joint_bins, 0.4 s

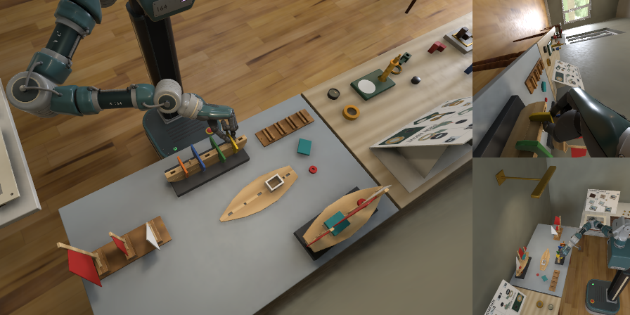R joints 58 55 -73 121 45 -33 -20, 532 -39 105, 66 7 -74, 8 98 17, 0, tips 16 36 124, 17 52 125, 6 45 63, -10 43 56, -22 42 51. Torso joints 636. Base. Camera 874 -294 825, -34 29 -89, 55 83 6

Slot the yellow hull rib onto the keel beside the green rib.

127 127 128 126 127 129 127 1 128 128 128 128 128 128 128 128 128 128 128 128 128 128 128 128 128 128 128
